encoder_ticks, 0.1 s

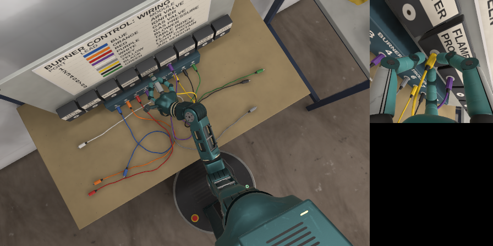R joints 9 3 106 43 -73 29, 594 10 175, 94 0 -34, 17 -87 47, 25, tips 0 -22 153, 17 10 152, -19 11 153. Torso joints 756. Base. Camera 269 62 1281, 11 -6 -99, -51 -86 0
2155,2085,3258,2535,1222,2382,25,0,-22,153,17,10,152,-19,11,153,756,0,0,2048

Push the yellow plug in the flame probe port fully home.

2155,2080,3255,2538,1230,2373,26,0,-21,153,18,11,152,-19,11,153,756,0,0,2048
